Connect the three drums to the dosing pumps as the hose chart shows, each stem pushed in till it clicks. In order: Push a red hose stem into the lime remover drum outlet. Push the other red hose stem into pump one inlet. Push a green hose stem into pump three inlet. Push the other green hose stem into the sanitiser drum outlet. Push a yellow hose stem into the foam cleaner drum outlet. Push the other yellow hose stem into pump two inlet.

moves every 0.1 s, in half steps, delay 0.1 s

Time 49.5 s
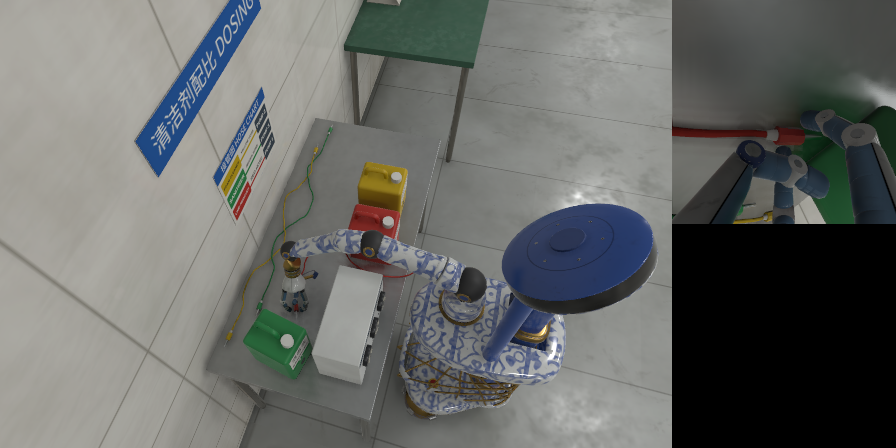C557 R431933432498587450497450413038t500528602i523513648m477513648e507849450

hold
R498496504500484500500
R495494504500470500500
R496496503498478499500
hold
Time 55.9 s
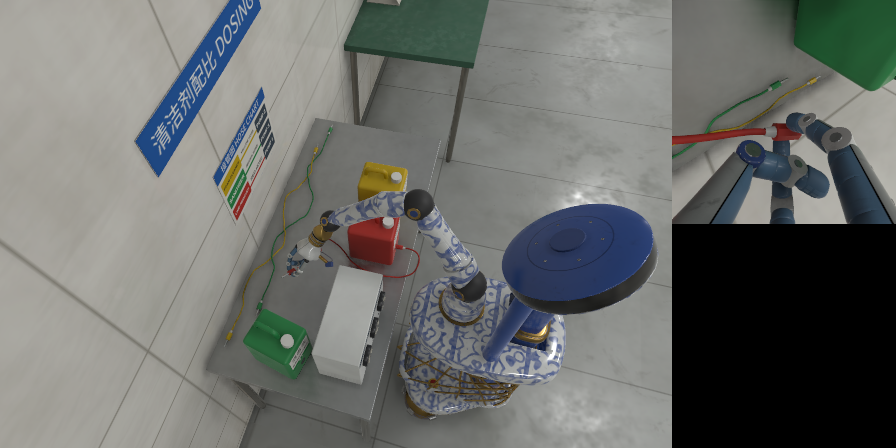C557 R435884448438571467437430466023t500528602i514503650m486505651e542800456

R518454522494546512500
R520458522495544513500
R520462522498544513500
R523466521500546513500
R524470519500544513500
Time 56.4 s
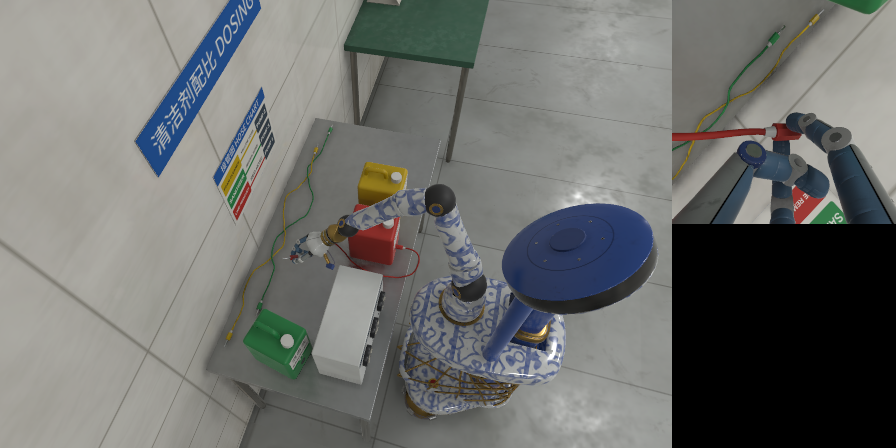C557 R439873455422562494438422496022t500528602i514503650m486505651e556791452

R528470521502546514500
R527470518503546515500
R529472515506546514500
R531476514506544514500
R534480513506546514500
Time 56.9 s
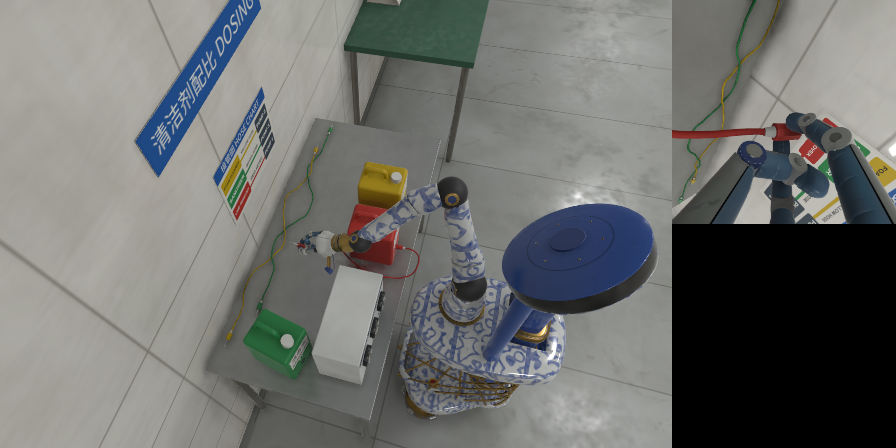C557 R447865461419552529451414517022t500528602i514503650m486505651e566791459

R535482511507546513500e481488466
R537484507508546511500e474490467
R540486505508546511500e469494468
R546486503511548510500e464498468
R549488500511548510500e458502472
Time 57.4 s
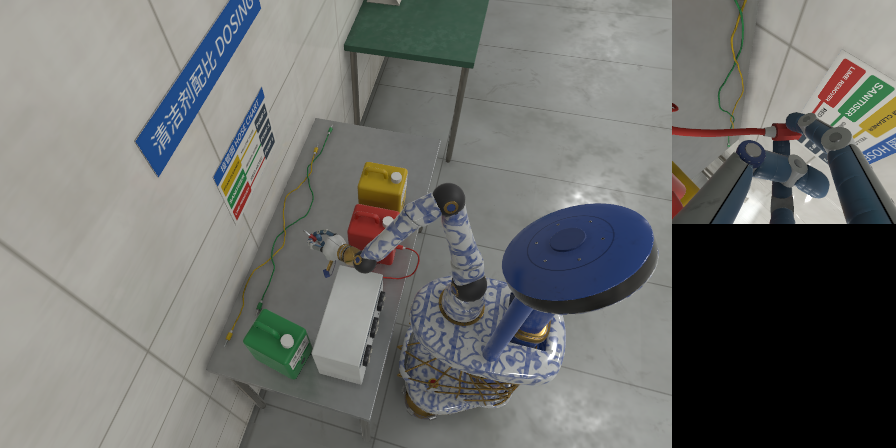C557 R458861465433541563471409528022t500528602i514503650m486505651e562788451

R555490494512548508500e456506476
R560490492511548505500e453510478
R567492487511548505500e452512480
R574494482511548505500e452514480
R585496474512548504500e460508464
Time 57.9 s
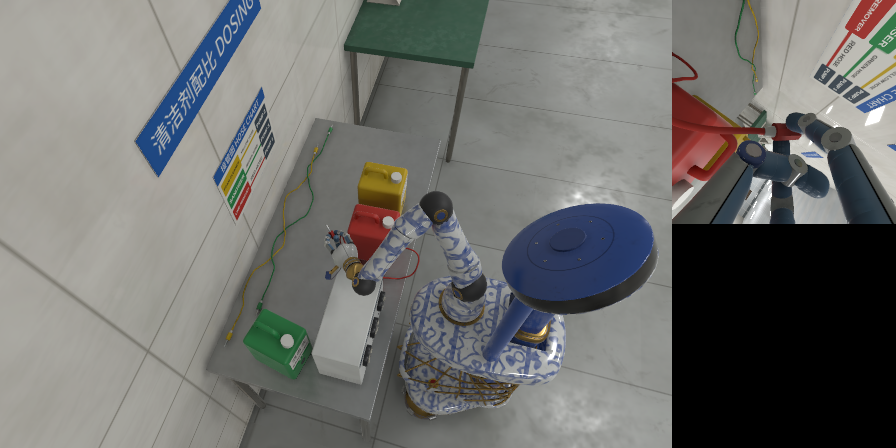C557 R476858463463530588489405528022t500528602i514503650m486505651e553789445

R593498467513548502500e472496441
R602498458511544501500e488486422
R605500452506540501500e504482421
R605502448502532501500e513484439
R601506443500524500500e519486449
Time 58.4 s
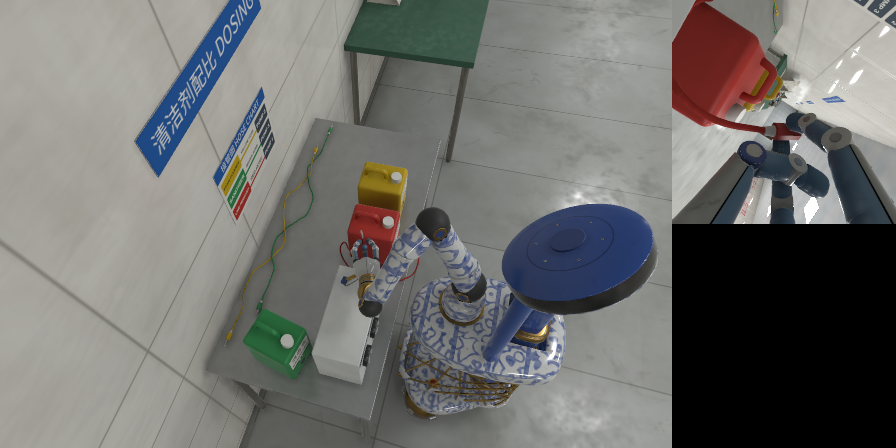C557 R503858454497522598499402522022t500528602i514503650m486505651e549787430

R597510437496516500500e524486452
R590518429491510500500e525488459
R578528421487502500500
R567538413484494501500
R550548406479486501500
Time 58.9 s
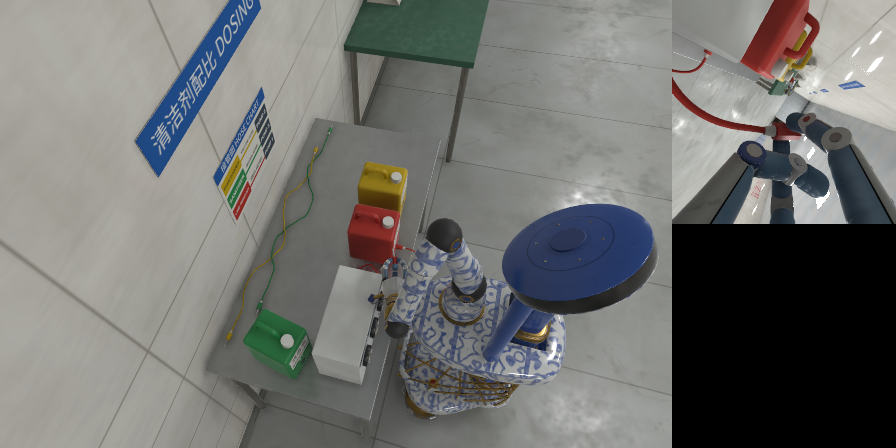C557 R527862435503527596501404527022t500528603i514503650m486505651e555783418

R534558403476480499500
R519566402472476497500
R506570400472472497500
R496572402471468494500
R490574405471464492500e449532463
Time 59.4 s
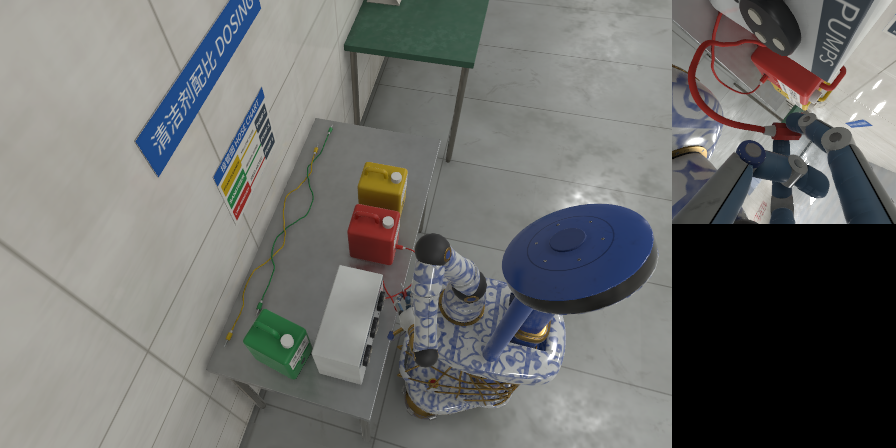C557 R533878410483545588491411544022t500528602i514503650m486505651e547787409

R487574406471462492500e453534465
R483574406471460490500
R478570410472458488500
R476566414473458486500
R475564418476458486500
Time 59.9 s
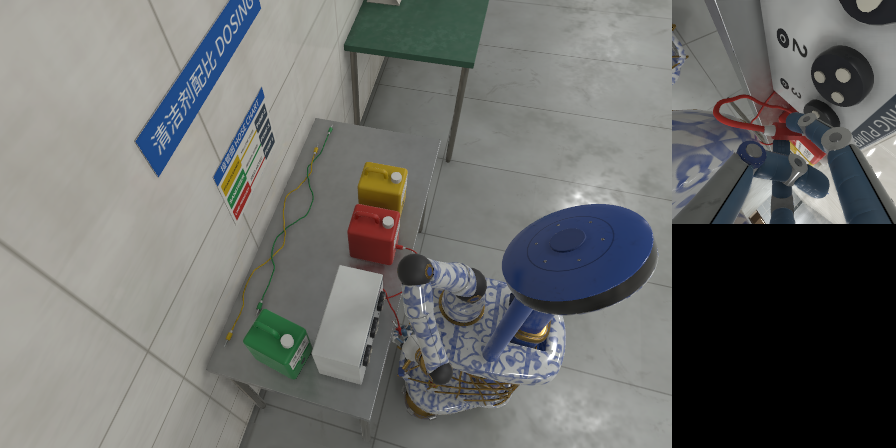C557 R528897387461565566466424555022t500528602i514503650m486505651e535796399

R474562419479456485500
R475556426481456484500e469528495
R475552435481456484500e470526502
R483534458488470489500e481514506
hold
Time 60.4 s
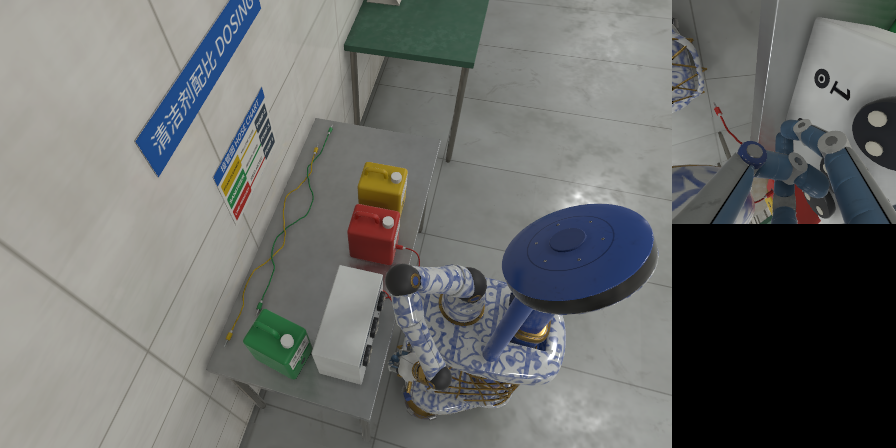C557 R521911368452579539438438548012t500528603i506502647m494504648e526805396

hold
hold
R500500500500500500500
Rt500500499
hold
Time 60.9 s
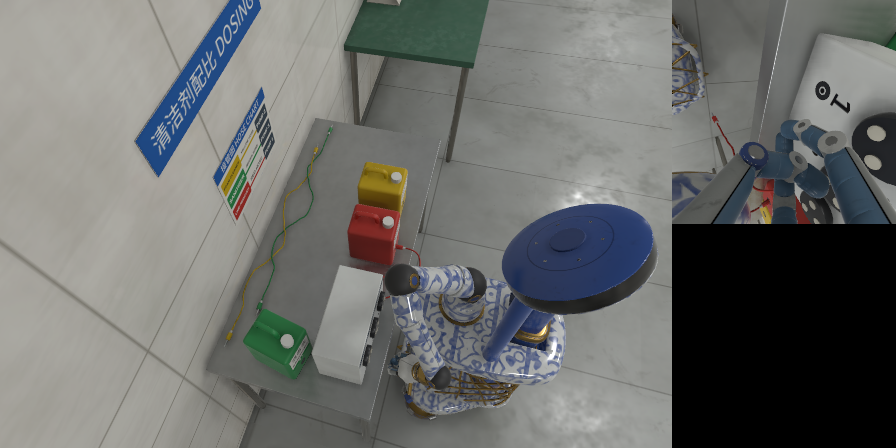C557 R521912367452579537436439547012t500528603i506502647m494504648e526805396

Rt500500499
hold
hold
Rt500500501
hold
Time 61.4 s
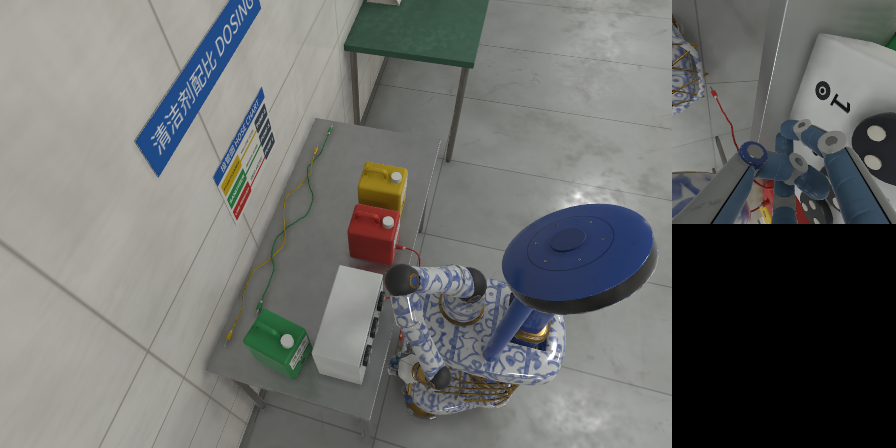C557 R521912367452579537436439547012t500528601i506502647m494504648e526805396

hold
hold
hold
Rt500500499
hold
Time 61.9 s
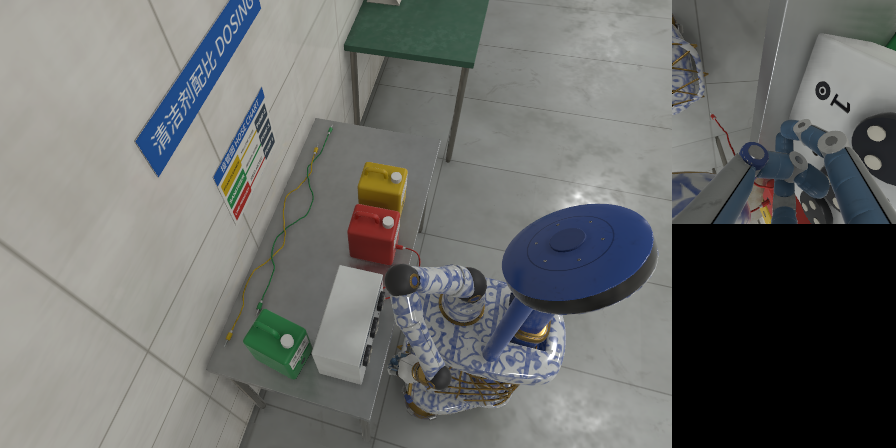C557 R521912367452579537436439547012t500528602i506502647m494504648e526805396

hold
hold
hold
Rt500500501
hold
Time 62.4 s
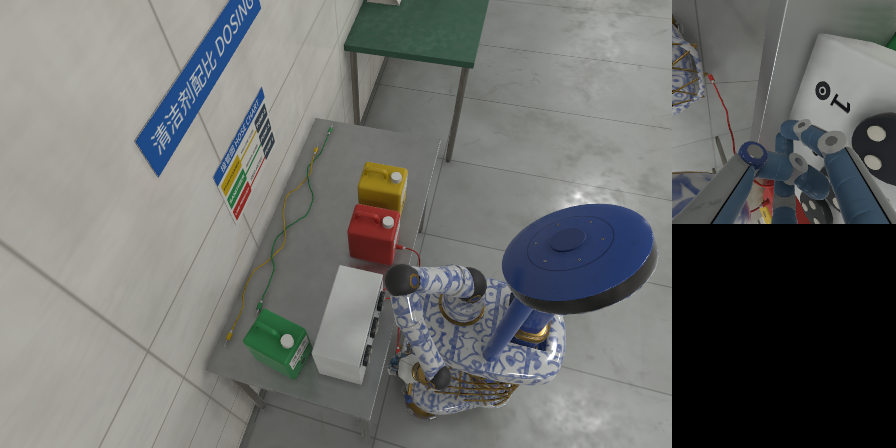C557 R521912367452579537436439547012t500528601i506502647m494504648e526805396

hold
hold
hold
Rt500500499
hold
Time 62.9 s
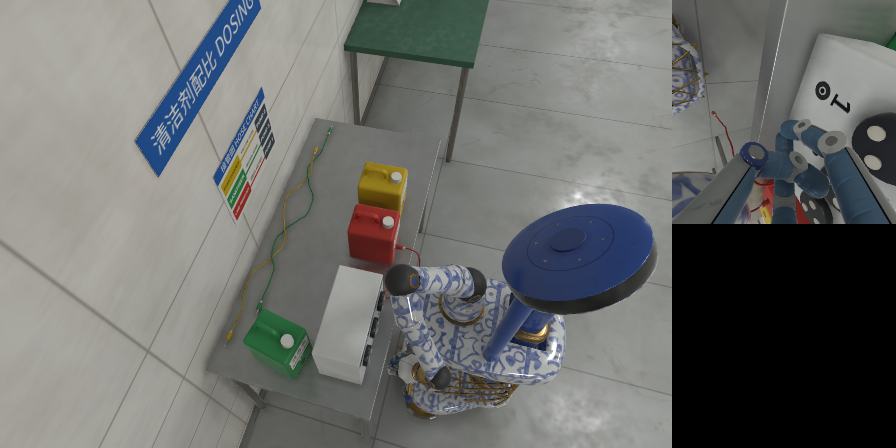C557 R521912367452579537436439547012t500528602i506502647m494504648e526805396

hold
hold
hold
Rt500500501
hold
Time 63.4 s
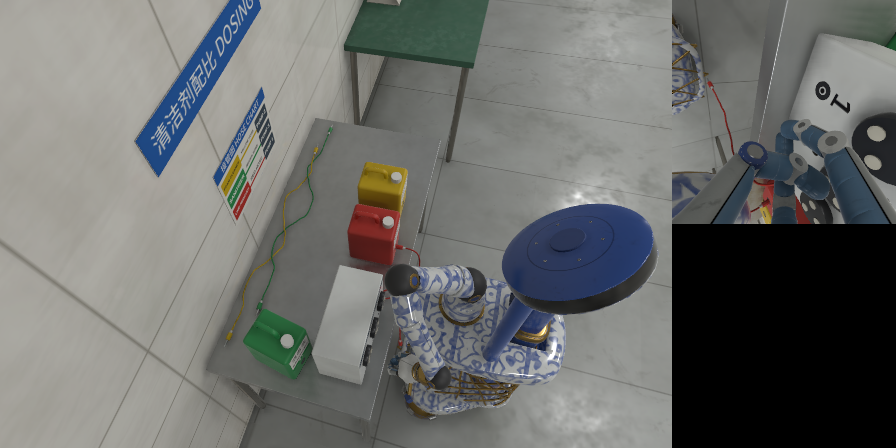C557 R521912367452579537436439547012t500528601i506502647m494504648e526805396

hold
hold
hold
Rt500500499
hold
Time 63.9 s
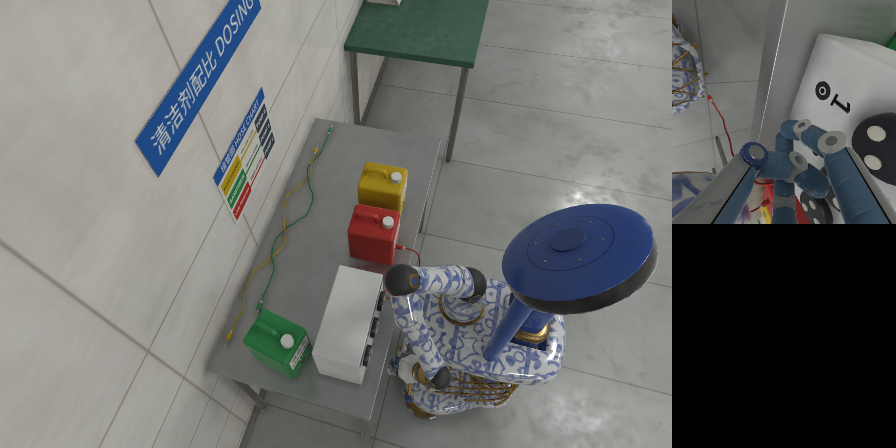C557 R521912367452579537436439547012t500528602i506502647m494504648e526805396

hold
hold
hold
Rt500500501
hold
